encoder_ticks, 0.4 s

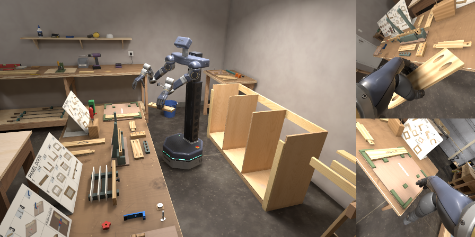R joints 59 54 -62 119 41 -98 32, 461 -243 205, 0 0 -100, 100 0 0, 96, tips 15 -12 123, 21 106 124, 4 106 125, -13 107 122, -28 104 102. L joints -31 57 62 101 -41 -86 -25, 537 311 186, 1 0 -100, -92 -39 -1, 58, tips 15 -10 124, 20 -83 125, 4 -83 125, -12 -83 122, -27 -79 109. Torso joints 565. Base. Camera 1529 1853 924, -55 -72 -42, -80 60 3
2724,2660,1345,3402,2518,933,2408,96,15,-12,123,21,106,124,4,106,125,-13,107,122,-28,104,102,1694,2700,2750,3198,1585,1065,1759,58,15,-10,124,20,-83,125,4,-83,125,-12,-83,122,-27,-79,109,565,0,0,2048

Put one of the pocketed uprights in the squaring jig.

2724,2660,1344,3402,2518,932,2409,96,15,-12,123,21,106,124,4,106,125,-13,107,122,-28,104,102,1695,2701,2750,3198,1585,1064,1758,43,16,-38,119,21,-69,123,4,-73,124,-12,-79,122,-27,-79,109,565,2,-86,2087
